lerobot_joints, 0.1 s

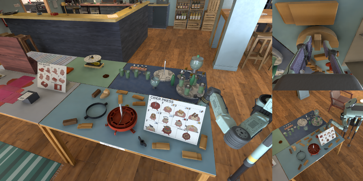R joints -101 95 81 138 -80 -83 112, 577 211 55, 33 19 -93, -49 87 0, 30. Torso joints 608. Base. Camera 41 1014 952, 70 -35 -62, -47 -88 -4
{"j1.pos": -101.2, "j2.pos": 95.3, "j3.pos": 81.2, "j4.pos": 138.4, "j5.pos": -79.6, "j6.pos": -83.4, "j7.pos": 112.2, "grip.pos": 25, "t1.pos": 608.1, "forward.pos": 0.0, "left.pos": 0.0, "turn_left.pos": 0.0}

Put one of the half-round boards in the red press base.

{"j1.pos": -101.1, "j2.pos": 95.1, "j3.pos": 81.5, "j4.pos": 138.5, "j5.pos": -79.2, "j6.pos": -83.3, "j7.pos": 112.0, "grip.pos": 25, "t1.pos": 608.2, "forward.pos": 0.0, "left.pos": 0.0, "turn_left.pos": 0.0}
